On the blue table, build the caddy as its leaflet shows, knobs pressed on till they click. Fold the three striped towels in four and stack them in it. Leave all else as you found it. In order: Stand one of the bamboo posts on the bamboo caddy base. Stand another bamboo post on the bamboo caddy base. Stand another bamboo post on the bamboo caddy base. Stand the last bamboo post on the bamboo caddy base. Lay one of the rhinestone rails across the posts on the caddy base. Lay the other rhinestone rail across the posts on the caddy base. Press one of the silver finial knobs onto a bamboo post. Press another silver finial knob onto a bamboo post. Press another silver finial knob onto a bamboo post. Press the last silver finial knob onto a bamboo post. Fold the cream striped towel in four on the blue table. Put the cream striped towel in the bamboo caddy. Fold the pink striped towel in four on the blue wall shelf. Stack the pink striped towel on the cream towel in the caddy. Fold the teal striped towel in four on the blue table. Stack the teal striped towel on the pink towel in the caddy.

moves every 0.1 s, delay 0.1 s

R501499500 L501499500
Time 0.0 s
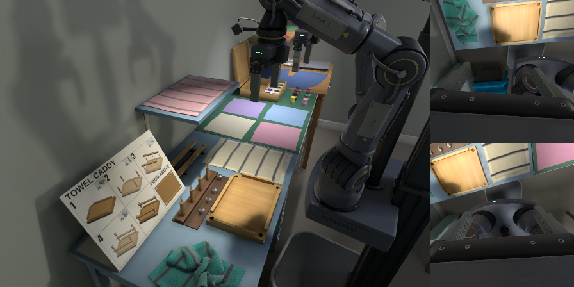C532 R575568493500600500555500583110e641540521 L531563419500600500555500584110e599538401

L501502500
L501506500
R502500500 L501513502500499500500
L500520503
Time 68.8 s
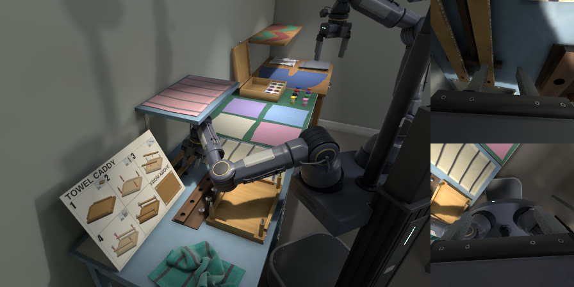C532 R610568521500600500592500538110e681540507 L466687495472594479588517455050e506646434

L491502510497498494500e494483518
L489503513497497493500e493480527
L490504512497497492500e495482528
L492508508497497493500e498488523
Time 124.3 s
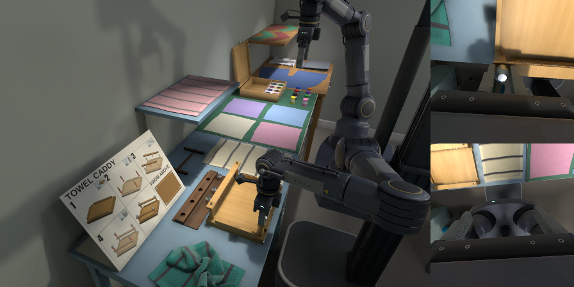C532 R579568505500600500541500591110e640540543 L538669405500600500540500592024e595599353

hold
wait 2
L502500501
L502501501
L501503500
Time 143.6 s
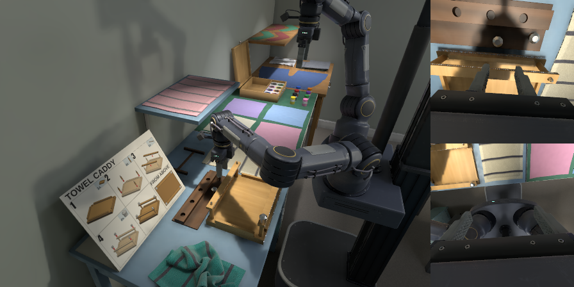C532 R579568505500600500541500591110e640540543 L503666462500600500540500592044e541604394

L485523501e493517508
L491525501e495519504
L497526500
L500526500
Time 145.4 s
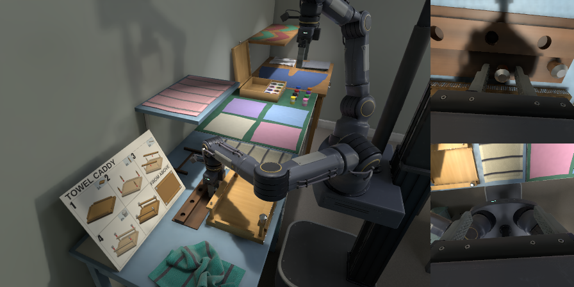C532 R579568505500600500541500591110e640540543 L496692462500600500540500592044e538620397

L501499500500500500471
hold
hold
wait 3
L501493500
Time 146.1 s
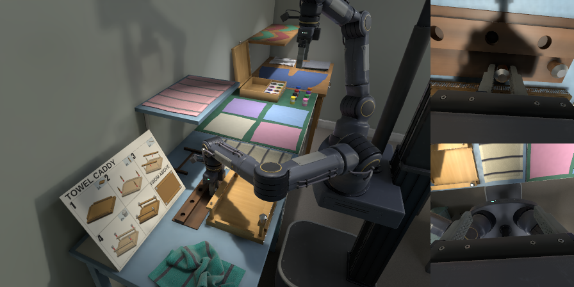C532 R579568505500600500541500591110e640540543 L496692462500600500540500592024e538620397

L501486500
L501476500
L501470501
L501465501e501483501
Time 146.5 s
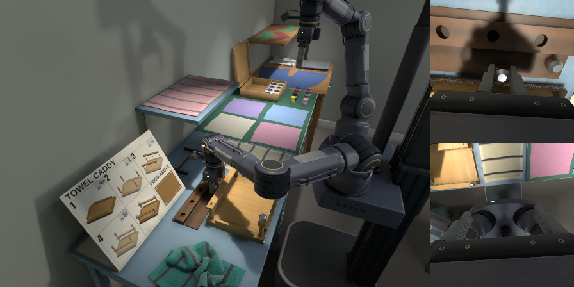C532 R579568505500600500541500591110e640540543 L496687461500600500540500592024e538617396

L502465500e502483500
L501466497e503484498
L500469492e504486496
L499473483
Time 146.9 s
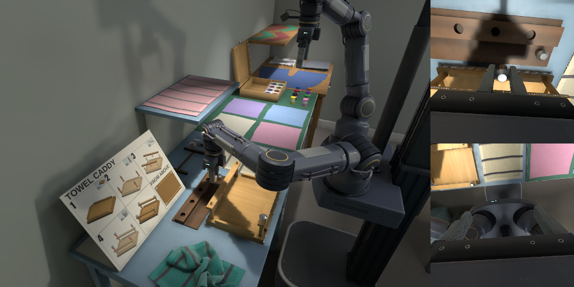C532 R579568505500600500541500591110e640540543 L496672461500600500540500592024e539609396

L499477476
L499486469
L498494464e514497478
L498497459e516501475
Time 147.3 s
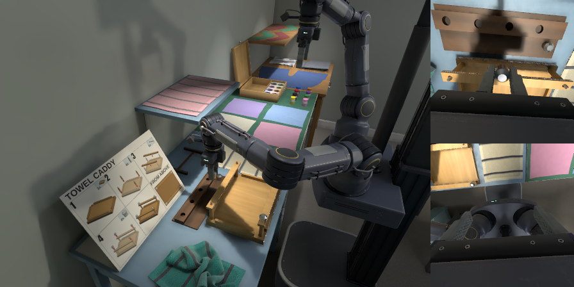C532 R579568505500600500541500591110e640540543 L495663451500600500540500592024e544603390

L499498456
L499498460
L499499466
L499501474
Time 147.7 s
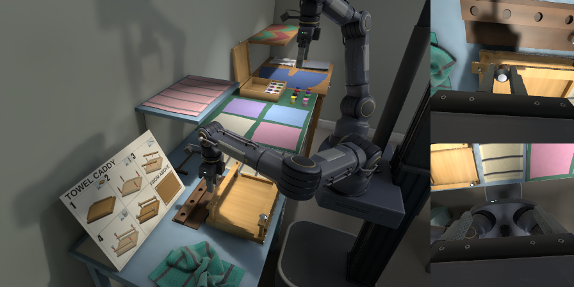C532 R579568505500600500541500591110e640540543 L495663434500600500540500592024e551602380

L500505480e507506490
L501506487
L501506492
L501503496
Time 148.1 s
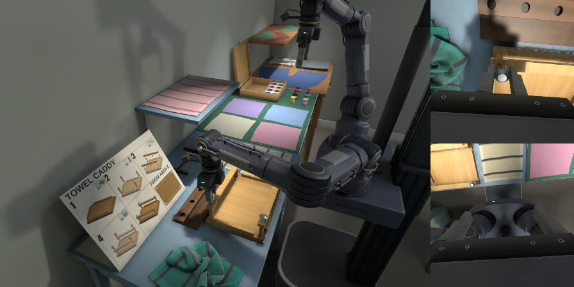C532 R579568505500600500541500591110e640540543 L494664424500600500540500592024e555603375

hold
hold
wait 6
L502500501
L502502501
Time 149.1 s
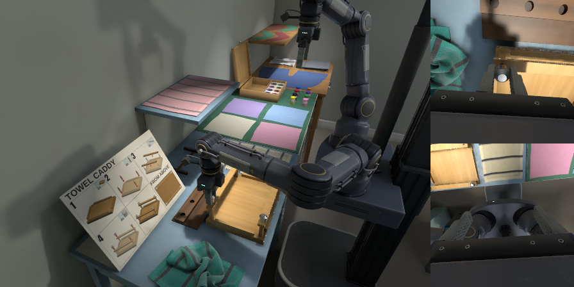C532 R579568505500600500541500591110e640540543 L494666423500600500540500592024e555604375

L501503500
L501503500
L501503500
L501504501
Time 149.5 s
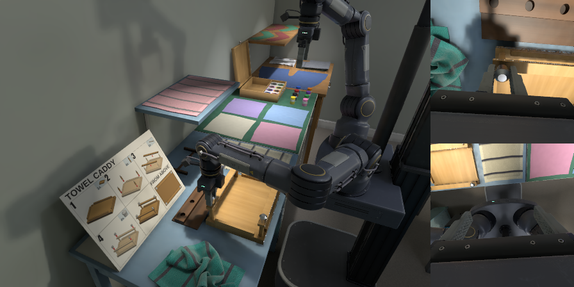C532 R579568505500600500541500591110e640540543 L494667423500600500540500592024e555604375

L501504501
L501502501
L501501500
hold
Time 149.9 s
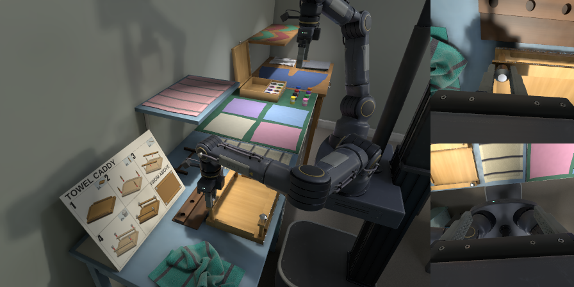C532 R579568505500600500541500591110e640540543 L494669423500600500540500592024e555605375

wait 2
L502500501
L502501501
L501503500
L501506500
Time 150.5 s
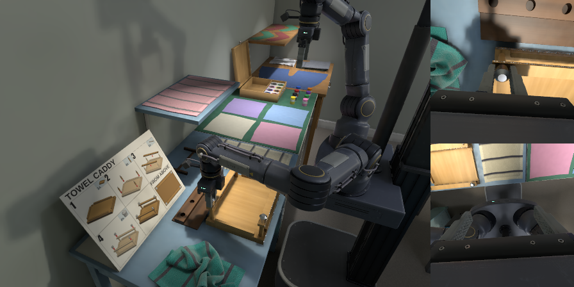C532 R579568505500600500541500591110e640540543 L494669423500600500540500592024e555605374

L501508500
L502510500
L502511500
L502511500
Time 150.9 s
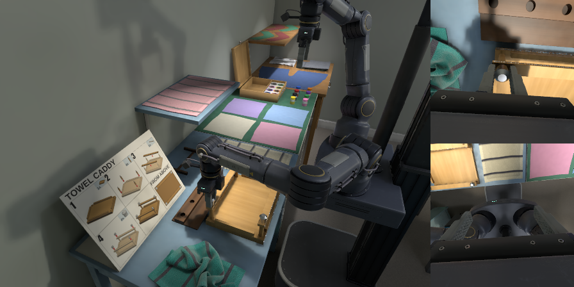C532 R579568505500600500541500591110e640540543 L494669424500600500540500592024e555605375

hold
hold
L501510499
L501508499
L502506500
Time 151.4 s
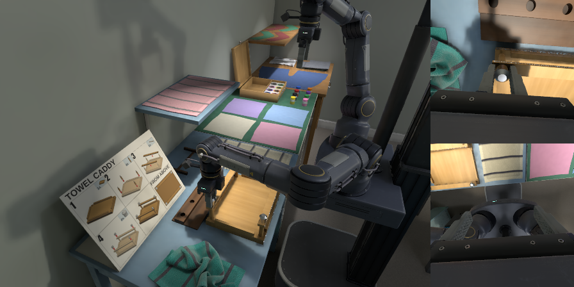C532 R579568505500600500541500591110e640540543 L494669424500600500540501592024e554605375

L502503500
L501500500
L501497500
L502496500e500503499
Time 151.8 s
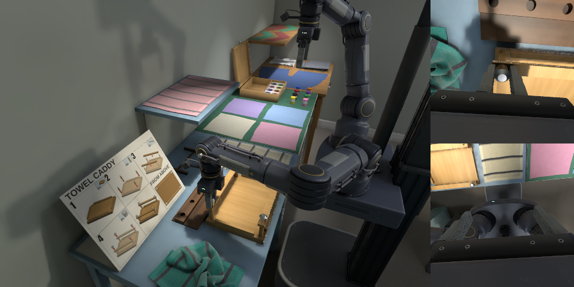C532 R579568505500600500541500591110e640540543 L494669423500600500540500592024e555605375

L502495500e500503499
hold
hold
hold
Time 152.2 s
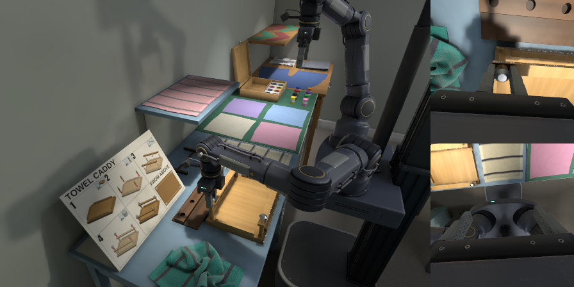C532 R579568505500600500541500591110e640540543 L494668423500600500540500592024e555606374

L501500501
L501501501
L501502501
L501503500
L501503500
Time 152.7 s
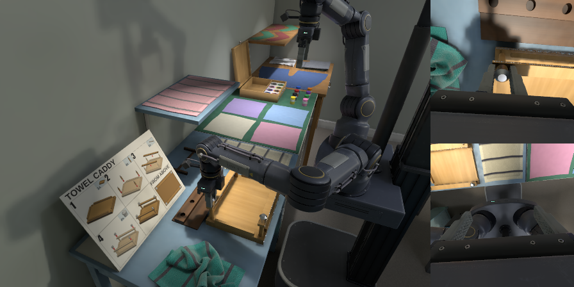C532 R579568505500600500541500591110e640540543 L494669423500600500540500592024e555606374

hold
L501503500
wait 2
L501501500
L501500500500500500510
L502500500500500501503
L502499500500500501515
hold
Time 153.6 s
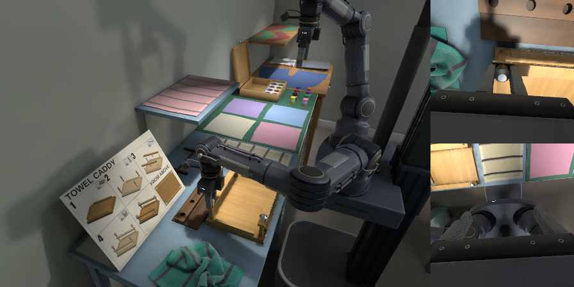C532 R579568505500600500541500591110e640540543 L494669423500600500540500592024e555606374

hold
hold
hold
hold
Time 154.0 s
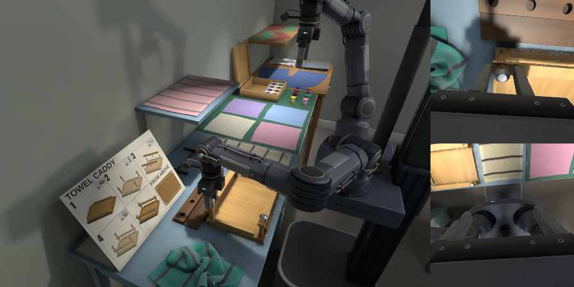C532 R579568505500600500541500591110e640540543 L494669423500600500540500592039e555606374

L501499501500500500505
hold
L501497500
L501490500
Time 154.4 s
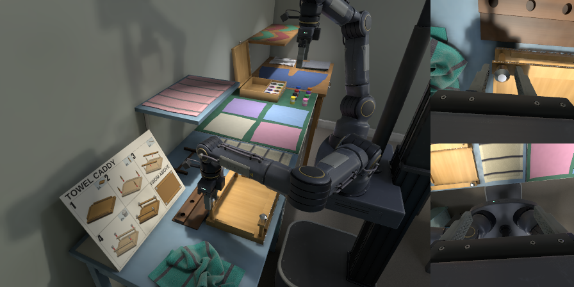C532 R579568505500600500541500591110e640540543 L494669423500600500540500592044e555606374

L501483500
L501480501
L501481501
L501488501
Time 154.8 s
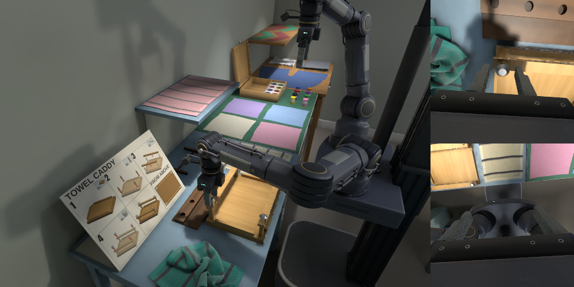C532 R579568505500600500541500591110e640540543 L494664423500600500540500592044e555602375

hold
hold
hold
L502499509e495504504
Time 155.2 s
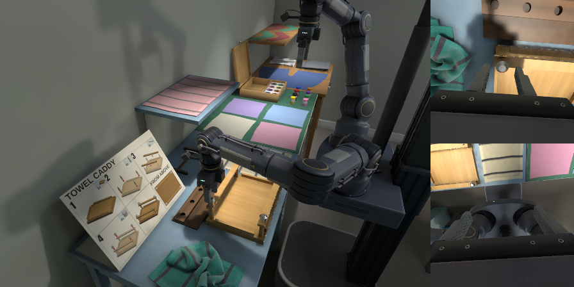C532 R579568505500600500541500591110e640540543 L494661423500600500540500592044e556601375

L502498519e491505508
L503498527
L505498531
L508500534
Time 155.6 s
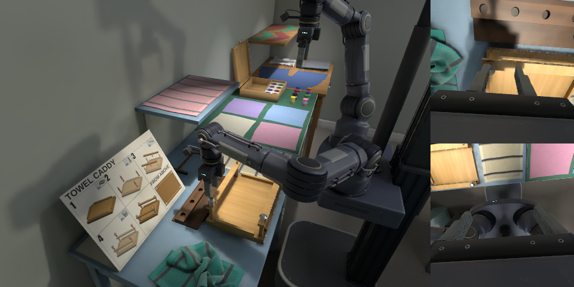C532 R579568505500600500541500591110e640540543 L495661432500600500540500592044e553602378

L510501537e486501518
L513502540e485504519
L514503542e485504521
L516504544e484504524
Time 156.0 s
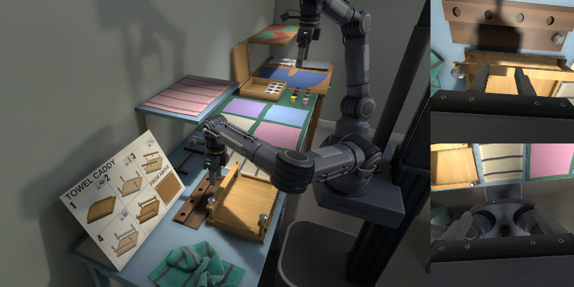C532 R579568505500600500541500591110e640540543 L499662448500600500540500592044e547602385

L516505544e484505526
L515506543500500500500e485505526
L513508539e486506526
L511508534e488507524
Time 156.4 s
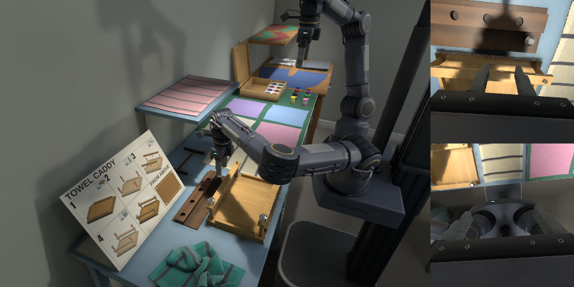C532 R579568505500600500541500591110e640540543 L504665467500600500540500592044e540603396

L508509528
L504512522
L502516517
L500522513
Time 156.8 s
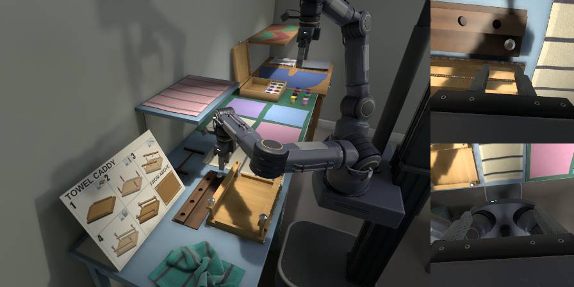C532 R579568505500600500541500591110e640540543 L507670478500600500540500592044e536606405

L498526512e494519511
L495525509
L493523506
L492521504
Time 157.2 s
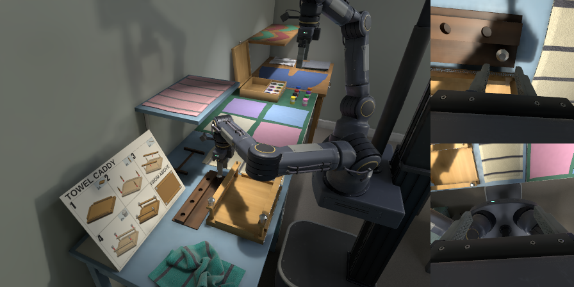C532 R579568505500600500541500591110e640540543 L505680482500600500540500592044e533613410

L493519504
L495517503
L497514501
L500511500e499510502
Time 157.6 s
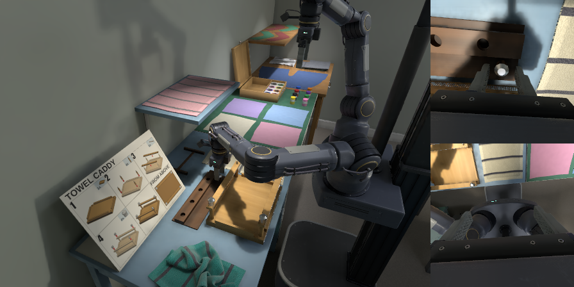C532 R579568505500600500541500591110e640540543 L502689484500600500540500592044e532617413

L501507500
L501504500
hold
hold
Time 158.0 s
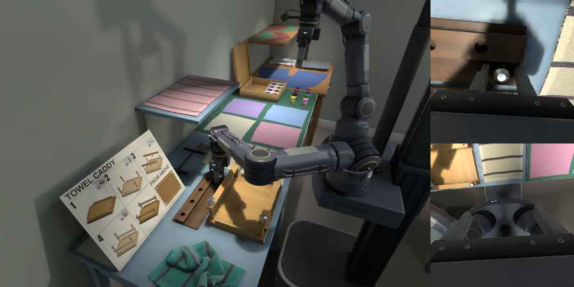C532 R579568505500600500541500591110e640540543 L502692484500600500540500592044e532620413

hold
L501499500500500500460
L501499500500500500460
L501499500500500500460
hold
L501499501500500500462
hold
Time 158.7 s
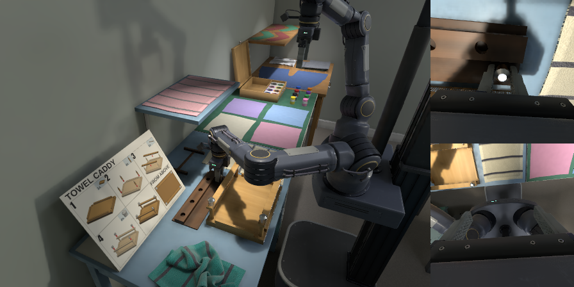C532 R579568505500600500541500591110e640540543 L502692484500600500540500592025e532620413

hold
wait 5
L501495500
L501490500
L502484500
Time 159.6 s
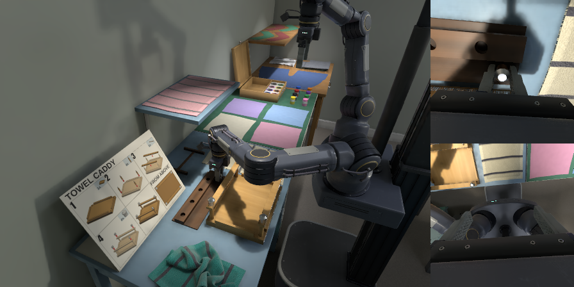C532 R579568505500600500541500591110e640540543 L502691484500600500540500592024e532620413

L504479499
L509474498e502487495
L513470498e503485493
L514466498e503483495
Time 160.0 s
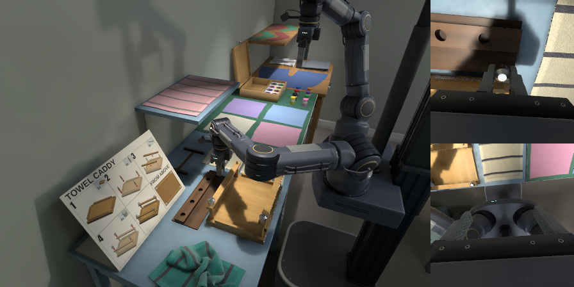C532 R579568505500600500541500591110e640540543 L504681483500600500540500592024e533615412

L514466499e503482497
L514467501e503483498
L515469502e503483500
L516480501e503488498
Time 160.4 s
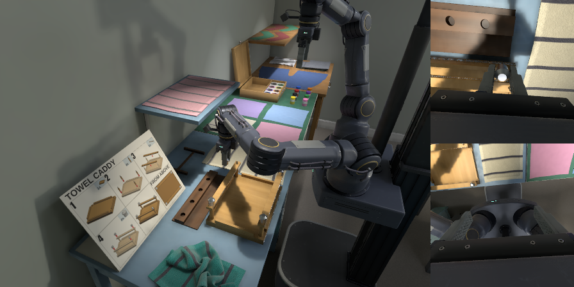C532 R579568505500600500541500591110e640540543 L510667483500600500540500592024e534607409

L517491501e502494498
L518499501e501499498
L519503501
L516504500
